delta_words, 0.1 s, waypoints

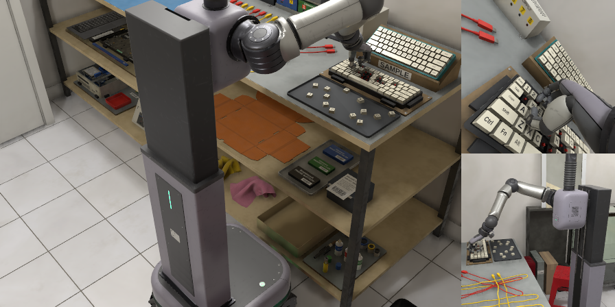R 384 944 1622, 0 100 0, 79 1 61, 6, tips 14 26 90, 15 53 91, 5 36 62, -8 34 55. Base. Camera 976, -3 62 78, 100 4 0

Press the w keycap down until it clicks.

R left 19 up 15 near 10 ccw 6 open 6t500496500i499503501m500500501r500500499 B500500500
